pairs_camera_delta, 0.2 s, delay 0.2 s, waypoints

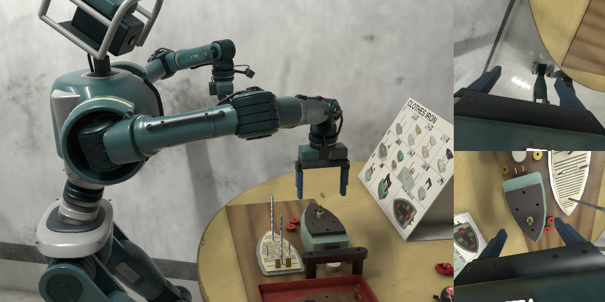R 235 102 1286, 4 94 34, -99 7 -9, 98. L -6 -103 1602, 3 94 35, 10 35 -93, 110. Base. Camera 1467, -4 -94 -35

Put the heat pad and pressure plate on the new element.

R: position x=+3 y=+65 z=+23 rotation rx=+0.4 ry=-0.6 rz=-0.1 | L: position x=+0 y=+0 z=+0 rotation rx=-0.3 ry=+0.0 rz=-0.2 | base forward=+0 left=+0 turn_left=+0.0
